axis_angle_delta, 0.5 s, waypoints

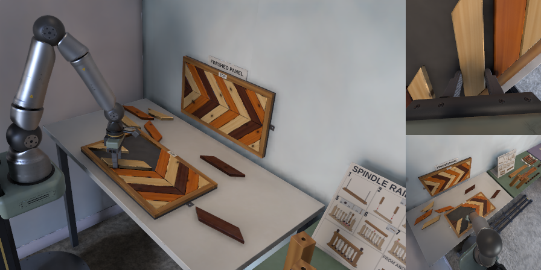R 342 -109 22, 0 0 -100, -72 -70 0, 43. Base. Camera -310 -1264 888, 61 62 -49, 74 -67 6

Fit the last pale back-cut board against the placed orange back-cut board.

position: 0.0 0.0 -0.5; rotation: -0.02 -0.30 -0.95 0.1; gripper: 3.3
base: 0.0 0.0 0.0
